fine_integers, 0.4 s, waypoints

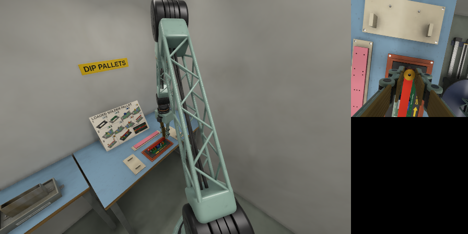R 622 -388 87, 0 -1 -100, -100 -3 0, 25. Base. Camera 38 143 803, 55 -62 -56, -75 -66 0
62246,-38817,8699,22556,-21810,66,2519,0,0,0

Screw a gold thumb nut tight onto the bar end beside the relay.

62249,-38812,8700,21104,-23313,23,1755,9,4,1
